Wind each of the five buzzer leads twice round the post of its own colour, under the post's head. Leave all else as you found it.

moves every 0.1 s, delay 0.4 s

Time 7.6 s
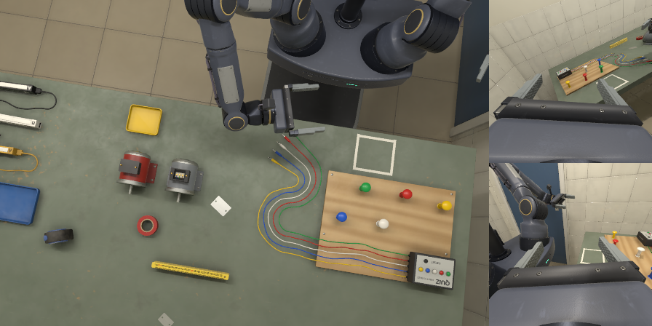C581 R553757330599507510511495401110e484691371 L672749342453507412421541546110e660694437

R496495503 L473512482518516489460
R495493504 L469514480520517487460
R494492505 L468515480520516486460
R494492506 L465515480519517485460
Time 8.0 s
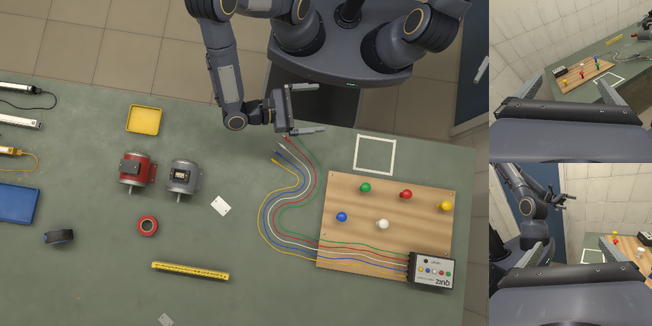C581 R553756330599507510511495401110e484690371 L669750340448515416426541553105e660690433

R493490506 L463515480517517484462
R492489507 L459517478516517482500
R492488507 L457517478514516481500
R492488508 L452517478512516481500
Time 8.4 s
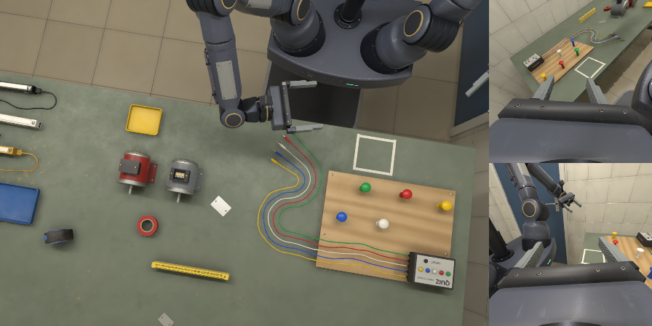C581 R551754332599507510511495401110e484689374 L656756331436547439449533579056e657679415

R491487508 L448518479510517482500
R490486508 L446519482507517483500
R490486509 L445519484505516485500
R490486509 L444518488503515487500
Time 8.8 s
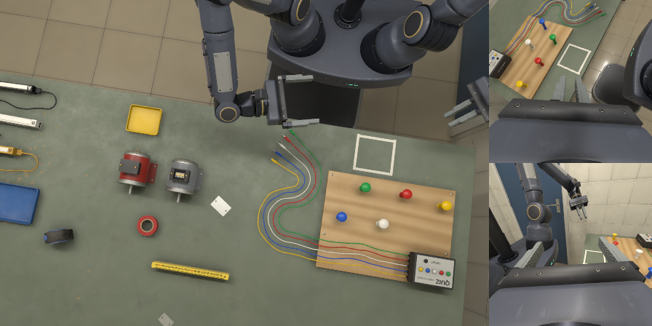C581 R548749334599507510510495401110e485686379 L639764322441575471479520596018e657674400

R491486509 L443518491502514489500
R491486510 L442519495501514491500
R490486510 L442519498500514493500
R490486509 L442516502500514495500e458506463
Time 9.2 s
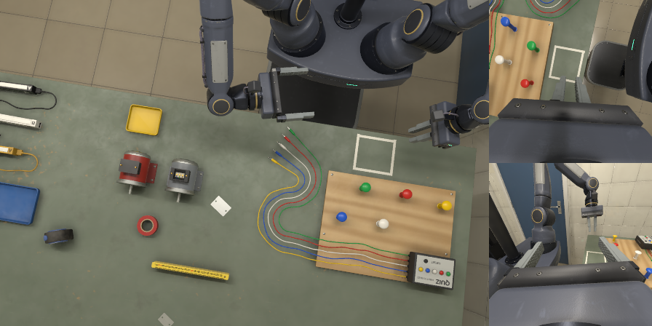C581 R544744337599507510510495401110e487682385 L616773313458591495507509599018e656673378

R491486508 L442513506500513496500e456507471
R492487508 L441509510500512497500
R492488508 L442506514500512499500
R493488508 L443507518501512501500
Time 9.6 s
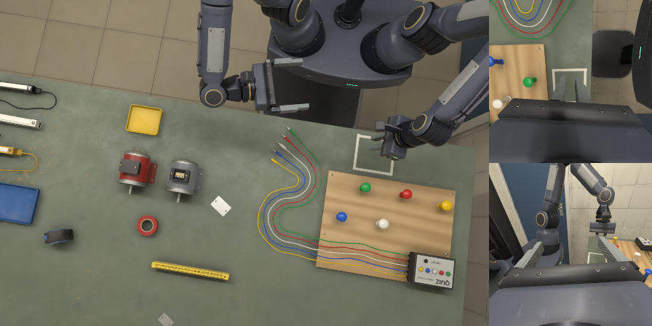C581 R539737342599507510510495401110e490679393 L588782310473596505532504595018e640676352

R494489507 L446511521501511502500
R495491506 L450518523502510503500
R495492505 L456523523503508503500
R496493504 L467523519502506503500
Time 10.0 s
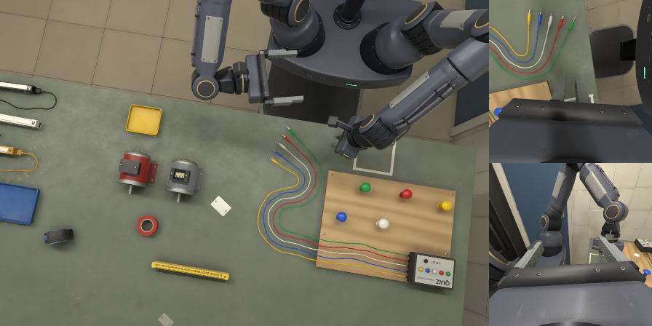C581 R535732345599507510510495401110e492677398 L562786315478597511549501587018e622679343

R497494504 L480518513501504502500
R499495503 L491512508
R500497502 L498505502
hold
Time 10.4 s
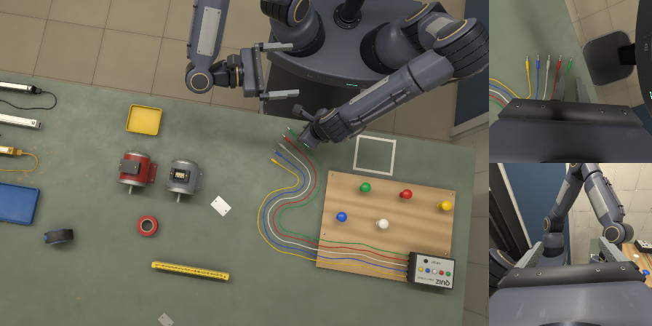C581 R532729347599507510511495401110e493677400 L543794323478596517560500580018e609685339

L502500500
hold
hold
hold
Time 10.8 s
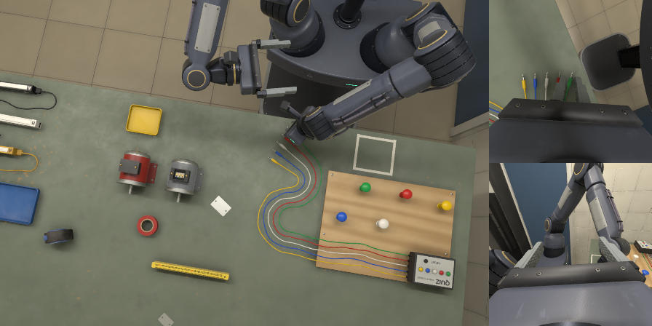C581 R531727347599507510511495401110e494676401 L537799327477596519563500578018e603688336

hold
R502499501
R503499502 L502498501
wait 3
L502509501
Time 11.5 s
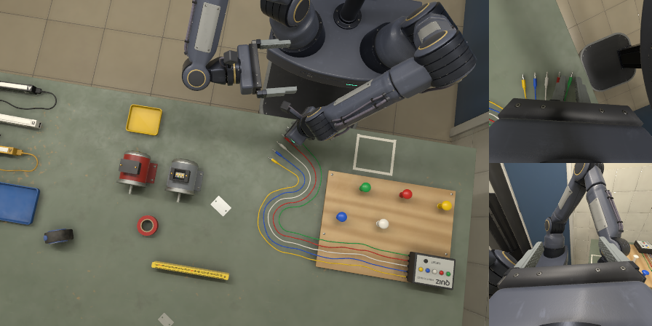C581 R531727348599507510511496401110e494676401 L538799327477595519562500578018e603688336

L503517501
L502518501
L501513501
L501510501
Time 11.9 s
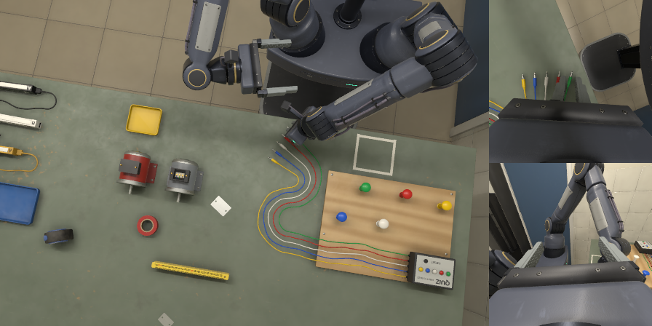C581 R532727348599507510511495401110e494676402 L538800327477595519562500578018e604688336

L501505500
L501502500
hold
hold
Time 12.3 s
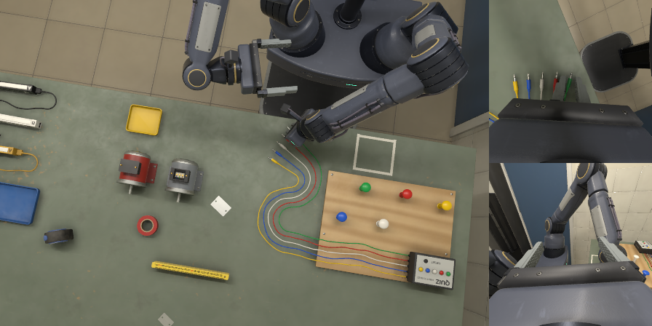C581 R531727348599507510511495401110e494676401 L538807327477595519563500578018e601692334

L501499501500500500482
hold
hold
hold
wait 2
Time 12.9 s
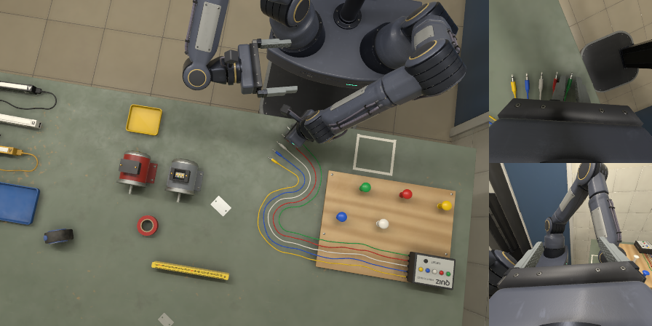C581 R531727348599507510511495401110e494676402 L538808327477595519562500578018e600692333

L501498500
L501491499
L501482497
L502475492500500501500
L502473488e515493501
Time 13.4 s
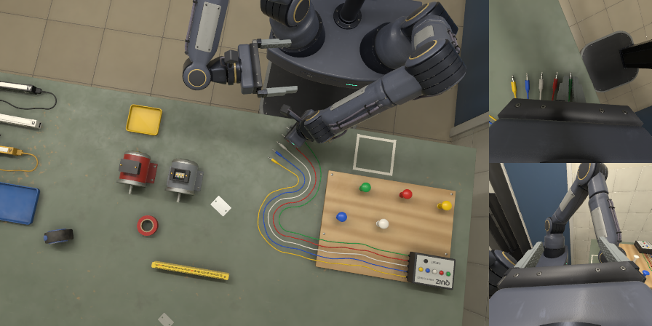C581 R531727348599507510511495401110e494676402 L538808327477595519562500578007e600692333

L502482490
L501494497
hold
R501499501 L501499501
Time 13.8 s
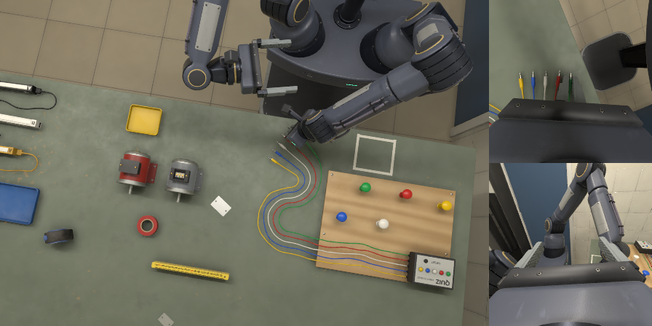C581 R531727348599507510511495401110e494676402 L538801325477595519563500578007e603689335

L502498498
L504492486
L507485473500499500500
L511483461501496500500
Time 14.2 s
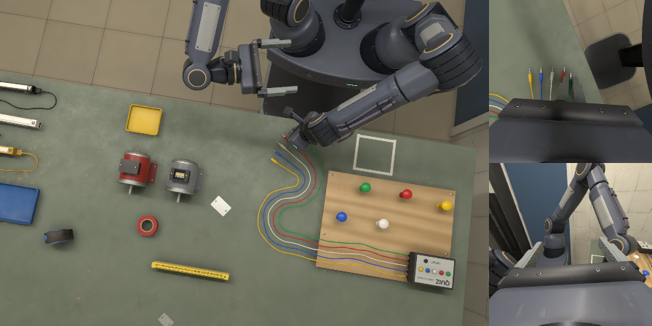C581 R531727348599507510511495401110e494676401 L538797323476595519563500578007e606688335

L513485453501493501500
L514492449501490502500
L515497448502489503500
L515500449502488503500
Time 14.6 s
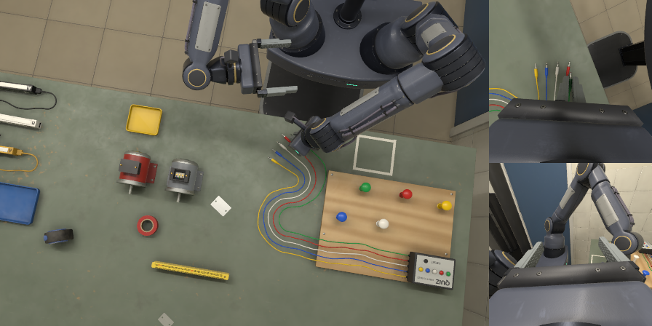C581 R531727348599507510511495401110e494676401 L540794317476595519562500578007e608689334

L516503450501488503500
L517507450501487504500
L519509450501487504500
L520508449500487504500
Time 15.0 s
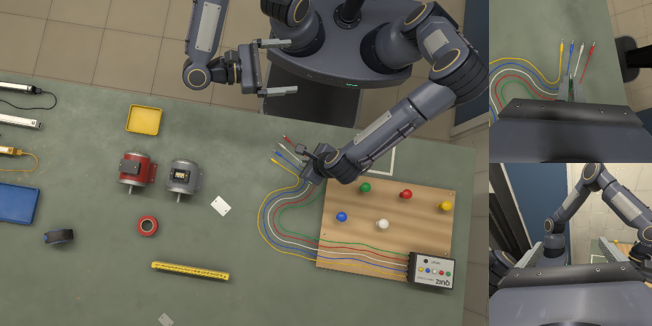C581 R532727348599507510511495401110e494676401 L545790295471594518551499586007e613693328

L519505451500488504500
L522502451500488505500
L525500455501488505500
L531499464500487504500
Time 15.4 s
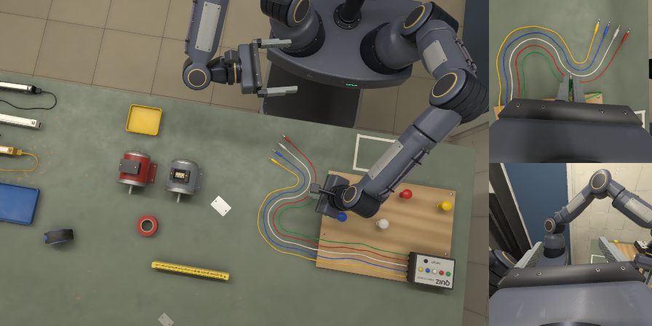C581 R532727348599507510511495401110e494676402 L553793272464592514534499594007e616701319

L536499476500487504500
L540498492500488504500e532493503
L542499506500488503500
L541503521499487502500
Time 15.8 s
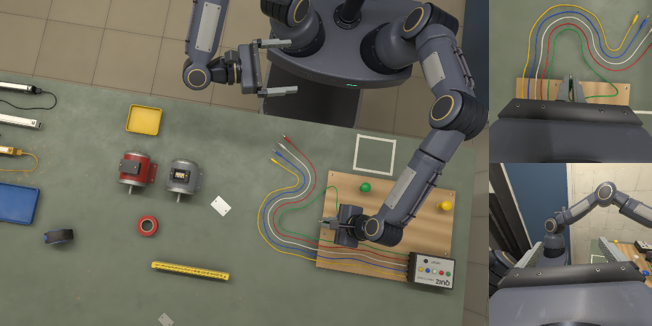C581 R532727348599507510511495401110e494676402 L562794251456589508516500599007e620711312

L537507533500488502500
L533510539500488501500
L533512541500488500500
L532508542500488500500
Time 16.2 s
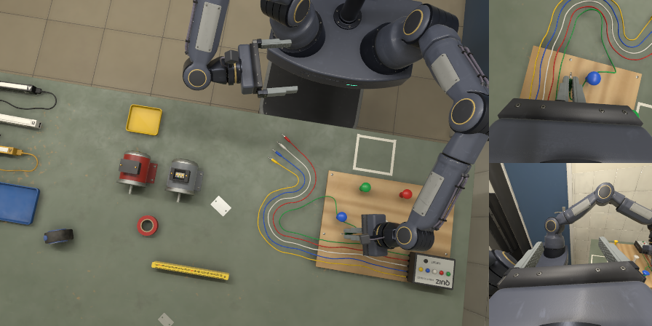C581 R532727348599507510511495401110e494676402 L579794246450587499497500600007e633709313

L531504544501488500500
L521501544501491500500
L510500543501494499500
L495499541501497498500
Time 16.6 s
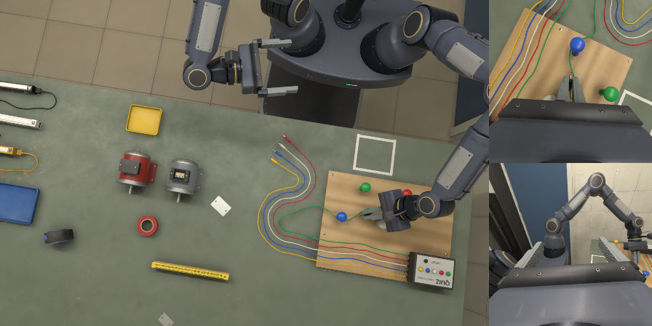C581 R532727348599507510511495401110e494676402 L594798261450586488479501598006e646697324

L482499536501499498500
L470500526
L463500515
L461499500500500501500
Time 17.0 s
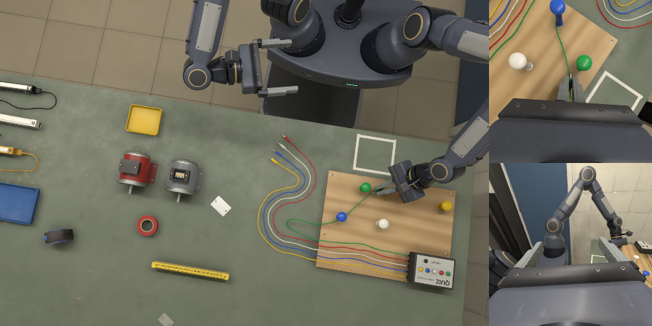C581 R532727348599507510511495401110e494676401 L603799282453586482464500593006e653687337

L463499486499500502500
L472499473499500503500
L484499465499500503500
L498499462499500503500e501516482
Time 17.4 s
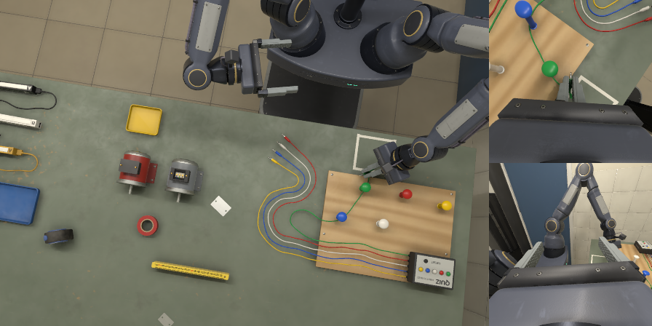C581 R532727348599507510511495401110e494676401 L589800291454587482464500593006e644685336

L512499463499500502500e509515485
L526499470
L535498479
L540497495
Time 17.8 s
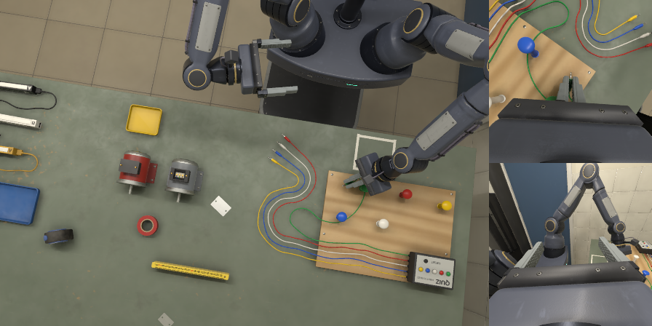C581 R532727348599507510511495401110e494676401 L579799280451585481464500593006e639689331

L542495509500500499500
L540495524500500498500
L536496536501500497500
L531497544501500497500
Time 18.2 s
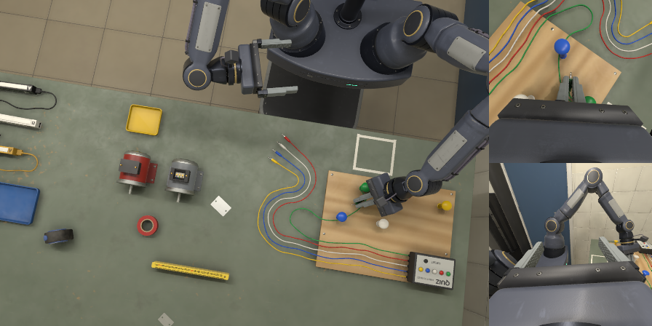C581 R532727348599507510511495401110e494676401 L590799267450584481464499593006e647693328

L525498548502500497500
L514499551502500496500
L502500550502500496500
L489501546
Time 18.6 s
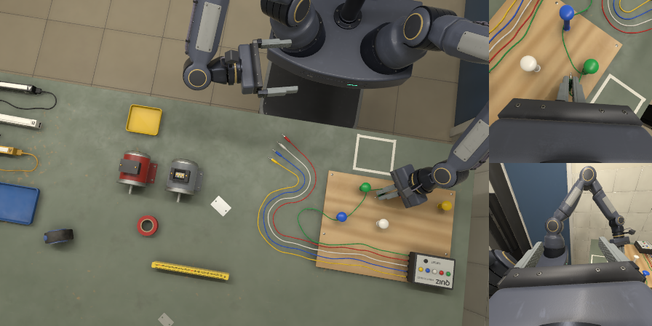C581 R532727348599507510511495401110e494676401 L605798276452585481464500593006e654689336

L477501538
L465501525501501499500
L457501513
L453502497500500501500
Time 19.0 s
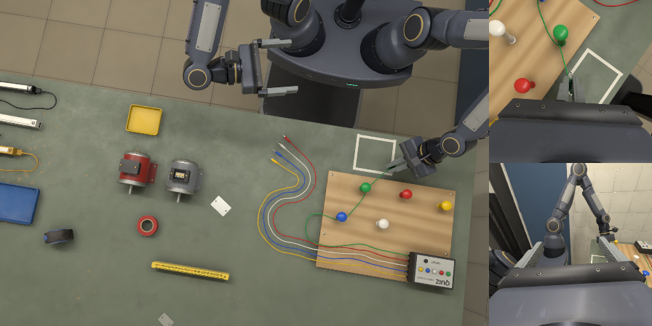C581 R532727348599507510511495401110e494676401 L611797297456588482463500593006e657682348

L454501483499500502500
L461501469499500503500
L470501459498500504500
L480501452498500504500
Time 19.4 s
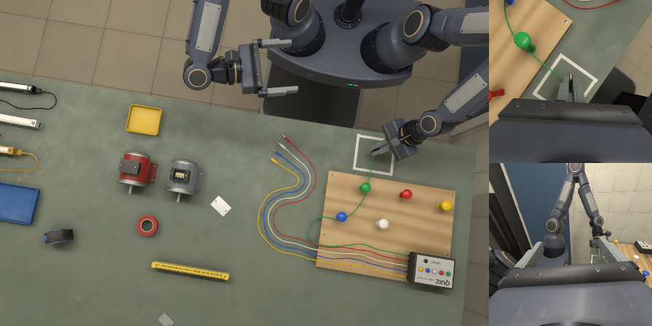C581 R532727348599507510511495401110e494676401 L598798308457589484464500593006e650679349

L490500449498500504500e498520475
L501500449e505520478
L512499453499499503500e509518482
L524498463
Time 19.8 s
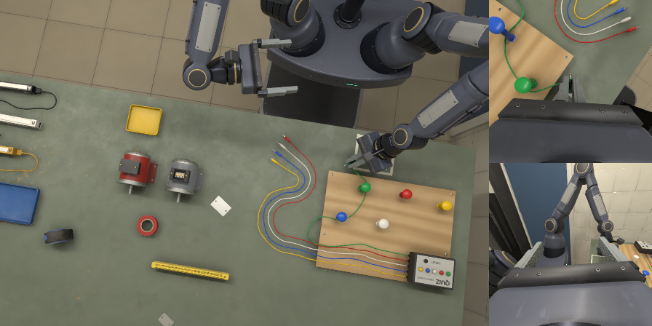C581 R532727348599507510511495401110e494676401 L580799296454587482464500593006e639684337

L533497473499500501500
L538494488
L539490502
L535487517500500498500
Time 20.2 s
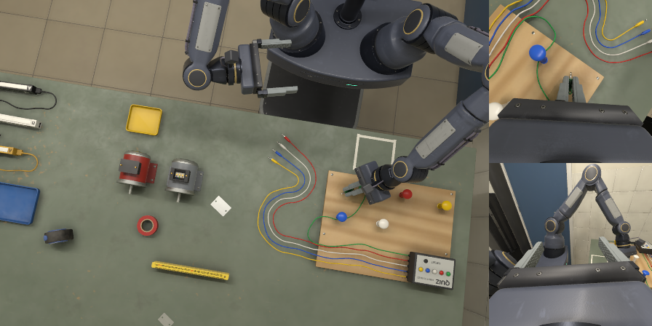C581 R532727348599507510511495401110e494676402 L580800274450585481464499593006e640692328

L528486528501500497500
L516488536501500497500
L503492538501500498500
L490498536501500498500
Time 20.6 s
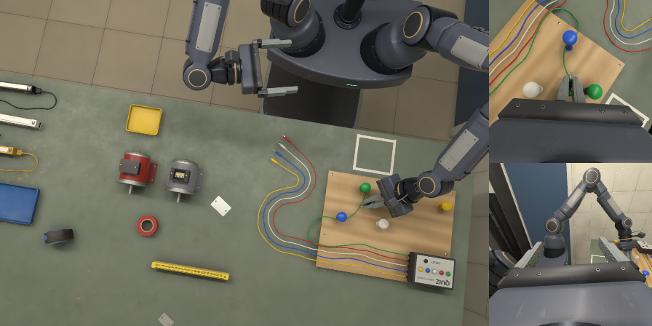C581 R532727348599507510511495401110e494676402 L595797268449584480464500593006e649692330

L481504531501500498500
L477511521
L477517513
L483517507
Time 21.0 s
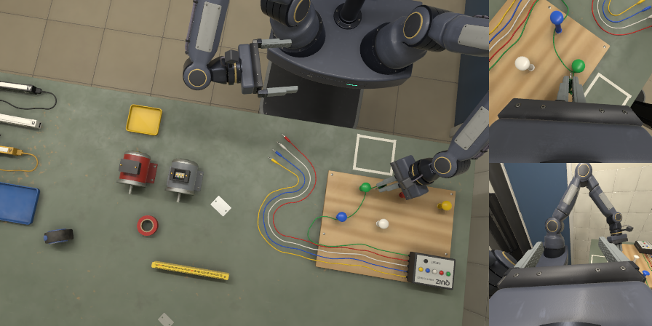C581 R532727348599507510511495401110e494676401 L601792283453586481463500593006e652683343

L490514504501500500512
L495508502
hold
L499501502
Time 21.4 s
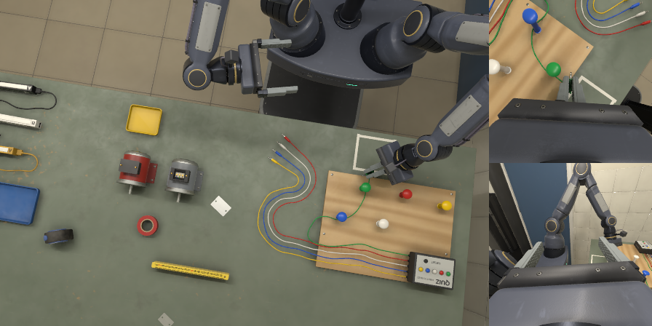C581 R532727348599507510511495401110e494676401 L593797290454587481463501593006e648684340

hold
hold
hold
hold
